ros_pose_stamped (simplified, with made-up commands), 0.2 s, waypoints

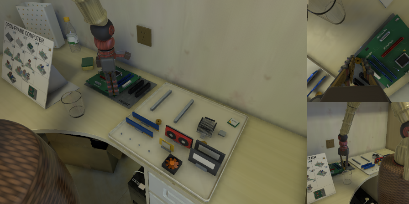R 592 -36 835, -1 0 -100, 90 43 -1, 22. Base. Camera -2 -407 1379, 70 21 -68, 29 -96 0
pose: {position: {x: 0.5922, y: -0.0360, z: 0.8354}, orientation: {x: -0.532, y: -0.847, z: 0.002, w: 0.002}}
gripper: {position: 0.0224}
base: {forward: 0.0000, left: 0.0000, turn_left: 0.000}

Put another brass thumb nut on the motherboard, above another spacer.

pose: {position: {x: 0.5926, y: -0.0364, z: 0.8328}, orientation: {x: -0.731, y: -0.683, z: 0.001, w: 0.003}}
gripper: {position: 0.0178}
base: {forward: 0.0001, left: -0.0001, turn_left: 0.000}
